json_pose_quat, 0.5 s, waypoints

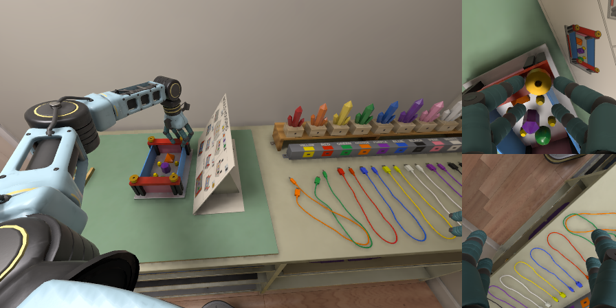R 431 -339 274, 0 0 -100, 24 97 0, 112, tips 19 -66 131, 19 66 131, -19 66 131, -19 -66 131. L 538 475 116, 0 0 -100, 3 -100 0, 31, tips 18 23 131, 19 -24 131, -19 -23 131, -19 23 131. Base. Head 27 45. Camera 126 37 603, 63 32 -71, 45 -89 0
{"right": {"position": [0.431, -0.339, 0.274], "rotation": [0.002, -0.122, -0.993, -0.001], "gripper": 0.112, "thumb": [0.019, -0.066, 0.131], "index": [0.019, 0.066, 0.131], "middle": [-0.019, 0.066, 0.131], "ring": [-0.019, -0.066, 0.131]}, "left": {"position": [0.538, 0.475, 0.116], "rotation": [0.001, -1.000, -0.017, 0.002], "gripper": 0.031, "thumb": [0.018, 0.023, 0.131], "index": [0.019, -0.024, 0.131], "middle": [-0.019, -0.023, 0.131], "ring": [-0.019, 0.023, 0.131]}, "base": [0.000, 0.000, 0.000], "head": [0.466, 0.786]}

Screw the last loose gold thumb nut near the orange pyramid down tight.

{"left": {"position": [0.550, 0.458, 0.116], "rotation": [0.000, -0.823, -0.569, 0.003]}}
